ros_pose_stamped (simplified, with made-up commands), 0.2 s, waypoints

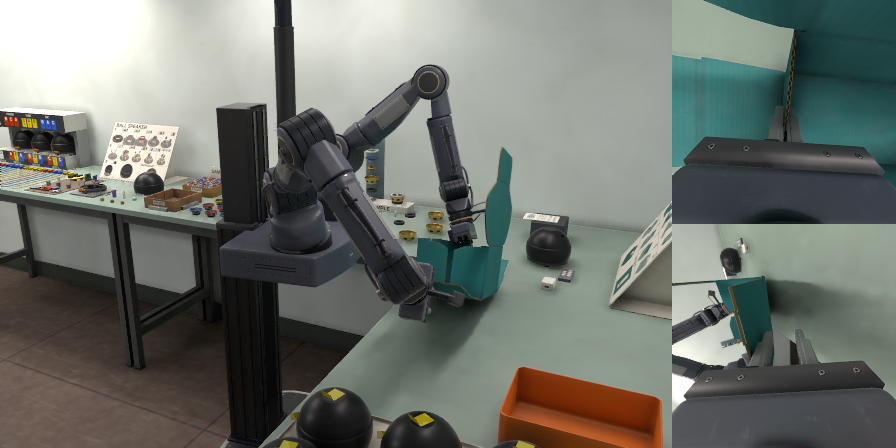R 422 -348 940, 8 84 -53, -4 -53 -85, 32. L 475 126 844, 33 -33 -88, -9 -94 32, 2. Base. Camera 600 -1501 1475, -30 91 -30, 95 31 -1
right_pose: {position: {x: 0.4217, y: -0.3480, z: 0.9398}, orientation: {x: -0.875, y: 0.039, z: -0.025, w: 0.482}}
right_gripper: {position: 0.0320}
left_pose: {position: {x: 0.4754, y: 0.1256, z: 0.8437}, orientation: {x: 0.970, y: -0.017, z: 0.175, w: 0.165}}
left_gripper: {position: 0.0022}
base: {forward: 0.0000, left: 0.0000, turn_left: 0.000}

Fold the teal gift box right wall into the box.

right_pose: {position: {x: 0.4258, y: -0.3111, z: 0.9353}, orientation: {x: -0.861, y: 0.038, z: -0.028, w: 0.507}}
right_gripper: {position: 0.0720}
left_pose: {position: {x: 0.4769, y: 0.1238, z: 0.8405}, orientation: {x: 0.970, y: -0.017, z: 0.173, w: 0.169}}
left_gripper: {position: 0.0000}
